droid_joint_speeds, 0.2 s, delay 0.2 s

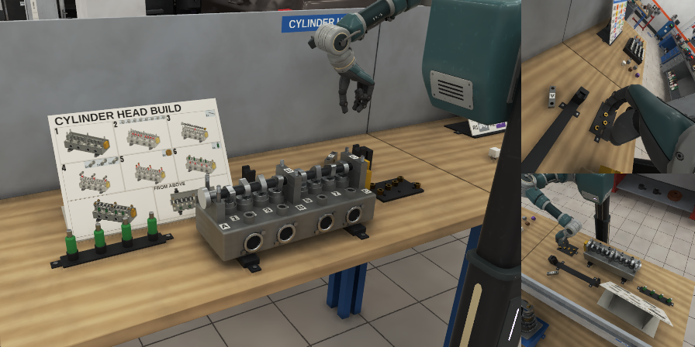R joints 104 6 -116 99 -82 100 -3, 446 7 237, 2 1 -100, 3 -100 -1, 27, tips 15 26 124, 24 68 125, 7 68 125, -10 40 66, -21 39 59. Torso joints 847. Base. Camera -610 880 640, 79 -44 -42, -48 -88 3

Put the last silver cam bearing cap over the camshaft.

[-0.04, 0.01, -0.19, 0.03, -0.70, -0.40, -1.07, 0.71, 0.000, 0.000, 0.000, 0.000, 0.000, 0.000, 0.000, 0.000, 0.000, 0.000, 0.000, 0.000, 0.000, 0.000, 0.000, 0.000, 0.000, 0.000, 0.00]
